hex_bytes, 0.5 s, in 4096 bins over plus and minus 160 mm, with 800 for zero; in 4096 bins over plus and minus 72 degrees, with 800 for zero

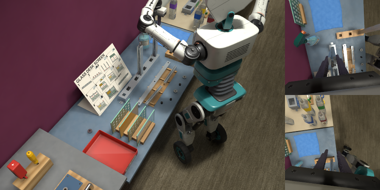R 518 990 1659, 0 100 0, 70 0 -71, 39. L 87 1078 1520, 0 100 0, 87 0 -49, 30. Base. Camera 2108, -1 77 64, 100 1 0

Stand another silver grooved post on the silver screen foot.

800800800800800800B247FC7FC907800800800D88800800800
